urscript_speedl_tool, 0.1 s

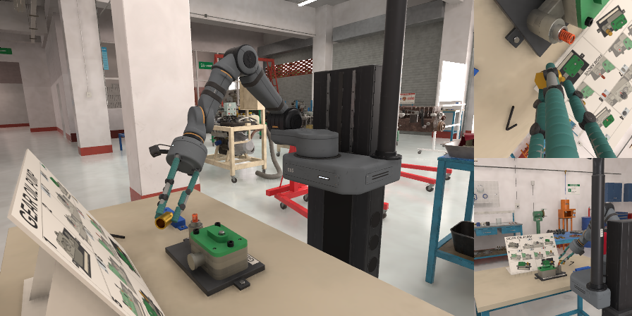R -180 254 643, -24 71 -67, 74 -31 -60, 37. Base. Camera 1139, -1 19 98, 100 3 0

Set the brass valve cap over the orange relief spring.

speedl(in_tool([-0.034, 0.042, -0.059, -0.04, 0.01, -1.31]), a=5)
rq_move(201)
set_base([0.000, 0.000, 0.00])
